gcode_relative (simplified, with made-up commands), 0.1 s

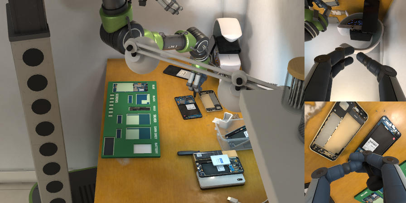R 460 -35 48, -11 -9 -99, -77 -63 15, 0, tips 0 4 125, 12 -1 128, -12 4 127. L 439 165 302, 71 -29 -64, 35 94 -4, 4, tips 0 11 146, 12 -10 147, -12 -10 147. Base. Camera -116 -1398 1054, 23 78 -58, 96 -28 0

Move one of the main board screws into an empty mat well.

T1 G91 G1 X-0.2 Y-0.6 Z-0.9
T2 G91 G1 X0.0 Y0.0 Z0.0 A0.0 B0.0 C0.0 S4.6
